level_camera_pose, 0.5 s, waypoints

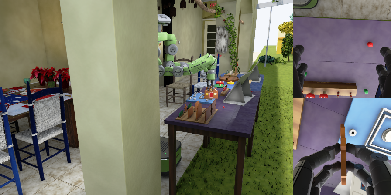R 568 498 1975, 1 100 3, 12 -3 99, 2, tips 19 -7 146, 18 11 146, -18 11 146, -18 -8 146. L 671 517 2483, 0 100 0, 47 0 88, 126, tips 18 74 147, 18 -74 147, -18 -74 147, -18 74 147. Base. Camera 1447, -1 27 96, 100 4 0
R642625744501600503512497599002t500500500i500500500m500500500r500500500 L668629871500600500547500588126t500500500i500500500m500500500r500500500 B500500500

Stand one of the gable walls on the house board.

R652623764502600504439498579000t500516492i500477488m500478489r500521489
